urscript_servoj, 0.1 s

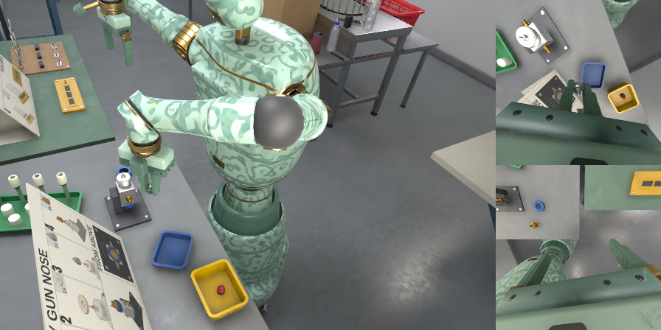R joints 154 75 -101 132 -107 141 -172, 298 -310 314, 0 0 -100, 0 -100 0, 110. L joints 135 27 -119 110 140 -84 126, 450 111 184, 0 0 -100, -52 85 0, 18. Torso joints 266. Base. Camera 719 691 821, -53 -53 -66, -75 65 9
servoj([2.6798, 1.3080, -1.7624, 2.3018, -1.8591, 2.4695, -3.0102]) # right
rq_move(0) # right
servoj([2.3559, 0.4764, -2.0704, 1.9231, 2.4432, -1.4678, 2.2058]) # left
rq_move(214) # left
set_torso([0.266])
set_base([0.000, 0.000, 0.0000])

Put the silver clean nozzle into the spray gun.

servoj([2.6799, 1.3081, -1.7613, 2.3015, -1.8573, 2.4685, -3.0091]) # right
servoj([2.3894, 0.3123, -2.0925, 1.8242, 2.5120, -1.3958, 2.4481]) # left
rq_move(254) # left
